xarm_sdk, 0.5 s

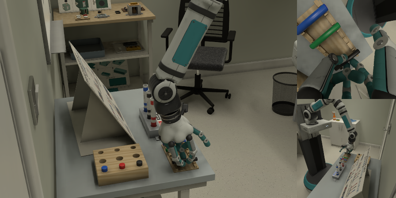R 506 137 35, -24 -8 -97, -31 95 0, 13, tips 0 -9 147, 85 -28 147, 9 14 148, -10 15 149, 20 6 93. Base. Camera 490 1110 714, 11 -89 -44, -99 -11 -3
arm.set_servo_cartesian([506.4, 137.2, 34.8, -180.0, -14.9, -161.8])
arm.set_gripper_position(69)
arm.move_thumb(0.0, -8.7, 147.0)
arm.move_index(85.4, -27.6, 146.7)
arm.move_middle(9.0, 13.9, 147.9)
arm.move_ring(-10.0, 15.0, 148.6)
arm.move_little(20.0, 6.4, 93.0)
base.move(0.0, 0.0, 0.0)

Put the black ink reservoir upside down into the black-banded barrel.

arm.set_servo_cartesian([507.9, 129.9, 121.0, -176.3, 2.0, -155.0])
arm.set_gripper_position(0)
arm.move_thumb(0.0, -3.9, 144.6)
arm.move_index(85.1, -27.7, 146.3)
arm.move_middle(7.9, 10.8, 146.4)
arm.move_ring(-9.1, 12.0, 147.1)
arm.move_little(19.8, 6.4, 92.8)
